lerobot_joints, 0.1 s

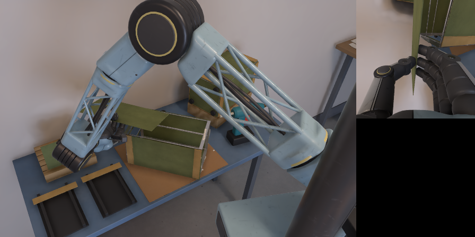R joints -52 51 11 102 -90 75 -29, 629 472 238, 85 -38 -36, -33 15 -93, 0, tips 0 -10 175, 30 10 178, 0 10 177, -30 10 178. Torso joints 571. Base. Camera -243 426 986, 74 -16 -65, -19 -98 3
{"j1.pos": -51.5, "j2.pos": 51.4, "j3.pos": 11.1, "j4.pos": 101.7, "j5.pos": -90.2, "j6.pos": 75.4, "j7.pos": -29.2, "grip.pos": 0, "thumb_x.pos": 0.0, "thumb_y.pos": -10.0, "thumb_z.pos": 175.4, "index_x.pos": 30.3, "index_y.pos": 9.8, "index_z.pos": 178.2, "middle_x.pos": 0.0, "middle_y.pos": 9.9, "middle_z.pos": 177.2, "ring_x.pos": -30.3, "ring_y.pos": 9.5, "ring_z.pos": 177.9, "t1.pos": 571.1, "forward.pos": 0.0, "left.pos": 0.0, "turn_left.pos": 0.0}

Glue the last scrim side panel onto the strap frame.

{"j1.pos": -49.9, "j2.pos": 47.4, "j3.pos": 10.1, "j4.pos": 114.0, "j5.pos": -98.5, "j6.pos": 71.9, "j7.pos": -19.7, "grip.pos": 0, "thumb_x.pos": 0.0, "thumb_y.pos": 6.1, "thumb_z.pos": 167.4, "index_x.pos": 30.3, "index_y.pos": -1.1, "index_z.pos": 173.2, "middle_x.pos": 0.0, "middle_y.pos": 1.7, "middle_z.pos": 174.0, "ring_x.pos": -30.3, "ring_y.pos": -0.4, "ring_z.pos": 173.9, "t1.pos": 571.9, "forward.pos": -0.1, "left.pos": 0.0, "turn_left.pos": 0.0}
